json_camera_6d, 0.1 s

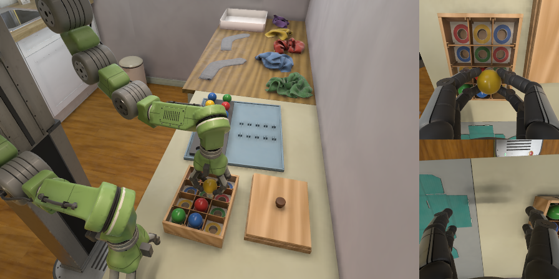R -169 303 611, 0 74 67, 23 -66 72, 126, tips 18 -74 147, 18 74 147, -18 74 147, -18 -74 147. L 1 141 799, -2 73 68, 96 21 -20, 27, tips 19 21 146, 18 -21 146, -18 -22 146, -18 22 146. Base. Camera 784, 0 -74 -67
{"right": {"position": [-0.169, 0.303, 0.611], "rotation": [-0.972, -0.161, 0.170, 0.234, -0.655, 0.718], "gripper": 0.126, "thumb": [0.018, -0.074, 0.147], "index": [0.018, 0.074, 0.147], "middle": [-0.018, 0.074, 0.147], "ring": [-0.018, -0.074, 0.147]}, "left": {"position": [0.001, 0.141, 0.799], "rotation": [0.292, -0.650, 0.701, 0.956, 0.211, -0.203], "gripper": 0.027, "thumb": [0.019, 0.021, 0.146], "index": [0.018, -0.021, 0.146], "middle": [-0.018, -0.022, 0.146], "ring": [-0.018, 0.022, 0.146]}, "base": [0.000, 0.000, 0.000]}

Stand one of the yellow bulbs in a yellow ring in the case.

{"right": {"position": [-0.169, 0.304, 0.611], "rotation": [-0.972, -0.160, 0.170, 0.234, -0.656, 0.718], "gripper": 0.126, "thumb": [0.018, -0.074, 0.147], "index": [0.018, 0.074, 0.147], "middle": [-0.018, 0.074, 0.147], "ring": [-0.018, -0.074, 0.147]}, "left": {"position": [0.007, 0.179, 0.762], "rotation": [0.292, -0.644, 0.707, 0.956, 0.204, -0.209], "gripper": 0.012, "thumb": [0.018, 0.015, 0.144], "index": [0.018, -0.012, 0.143], "middle": [-0.018, -0.011, 0.143], "ring": [-0.018, 0.010, 0.142]}, "base": [0.000, 0.000, 0.000]}
